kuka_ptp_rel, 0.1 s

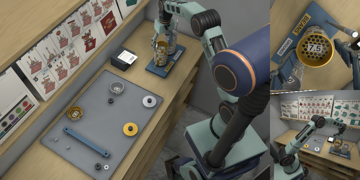R joints -4 51 -5 67 4 62 -2, 655 12 170, 0 0 -100, -2 100 0, 91. Torso joints 386. Base. Camera -323 571 1252, 55 -22 -81, -37 -93 0

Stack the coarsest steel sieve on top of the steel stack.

PTP_REL {A1 -0.01, A2 -0.55, A3 -0.02, A4 -0.19, A5 -0.04, A6 0.72, A7 0.03}
